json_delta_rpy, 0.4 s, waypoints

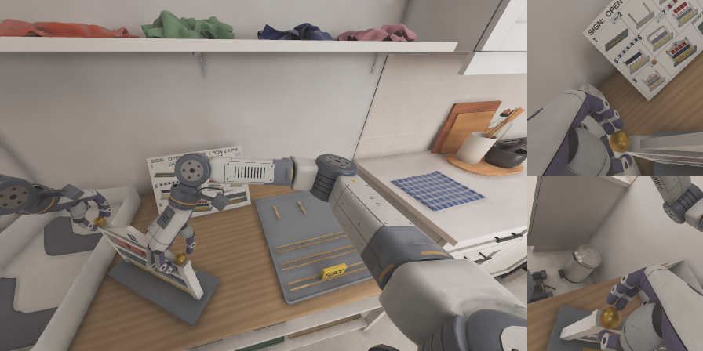R 423 69 241, 0 -1 -100, -50 87 0, 34, tips 15 22 124, 24 71 125, 6 72 125, -10 40 65, -21 39 59. L 631 289 242, 0 0 -100, -97 25 0, 34, tips 15 -22 124, 23 -72 126, 6 -72 125, -10 -40 66, -21 -39 59. Base. Head -22 35. Camera 132 -33 644, 76 -30 -57, -37 -93 0

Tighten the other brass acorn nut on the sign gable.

{"right": {"position": {"x": 0.0, "y": 0.4, "z": -0.6}, "rotation": {"roll": 0.0, "pitch": 0.0, "yaw": 40.4}, "grip": 0.23, "thumb": {"thumb_x": 0.0, "thumb_y": 4.0, "thumb_z": 0.0}, "index": {"index_x": 0.0, "index_y": -8.0, "index_z": 0.0}, "middle": {"middle_x": 0.0, "middle_y": -7.3, "middle_z": 0.0}, "ring": {"ring_x": 0.0, "ring_y": 0.1, "ring_z": 0.2}, "little": {"little_x": 0.3, "little_y": 0.2, "little_z": -0.9}}, "left": {"position": {"x": 0.3, "y": 0.6, "z": 0.6}, "rotation": {"roll": -0.4, "pitch": -0.2, "yaw": 40.7}, "grip": 0.25, "thumb": {"thumb_x": 0.0, "thumb_y": -5.0, "thumb_z": 0.0}, "index": {"index_x": 0.0, "index_y": 6.0, "index_z": 0.0}, "middle": {"middle_x": 0.0, "middle_y": 5.0, "middle_z": 0.0}, "ring": {"ring_x": 0.0, "ring_y": 0.3, "ring_z": 0.4}, "little": {"little_x": 0.6, "little_y": 0.1, "little_z": -0.4}}, "base": {"forward": -0.1, "left": -0.3, "turn_left": 0.0}, "head": {"pan": 0.6, "tilt": 0.3}}
